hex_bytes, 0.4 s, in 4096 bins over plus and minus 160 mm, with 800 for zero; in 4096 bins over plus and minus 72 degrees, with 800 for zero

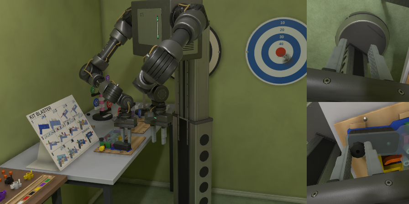R -156 647 1723, 0 100 0, -94 0 34, 23. L 10 535 1408, 0 100 0, -83 0 55, 37. Base. Camera 716, -1 25 97, 100 3 0

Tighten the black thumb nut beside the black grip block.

8048058007FF7FF8E7A73800800800800800800A8D800800800
